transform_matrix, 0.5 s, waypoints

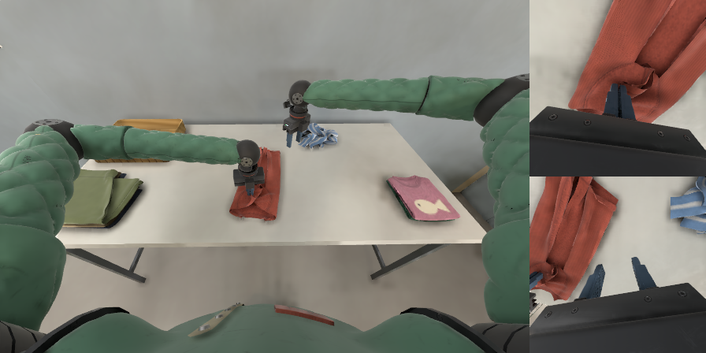R 774 -127 941, 0 0 -100, 65 -76 0, 49. L 577 60 837, 0 1 -100, 15 -99 -1, 2. Base. Head 0 48. Camera 143 0 1423, 66 0 -75, 0 -100 0
right matrix: 0.764 0.645 0.003 0.774 0.645 -0.764 0.003 -0.127 0.004 -0.001 -1.000 0.941; gripper: 0.049
left matrix: 0.989 0.146 -0.001 0.577 0.146 -0.989 0.009 0.060 0.000 -0.009 -1.000 0.837; gripper: 0.002
base: 0.000 0.000 0.000
head: 0.001 0.836

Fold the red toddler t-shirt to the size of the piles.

right matrix: 0.767 0.642 0.000 0.774 0.642 -0.767 0.002 -0.127 0.001 -0.001 -1.000 0.941
left matrix: 0.979 0.202 -0.021 0.569 0.204 -0.974 0.103 0.041 0.000 -0.106 -0.994 0.859; gripper: 0.000
base: 0.000 0.000 0.001
head: 0.001 0.835
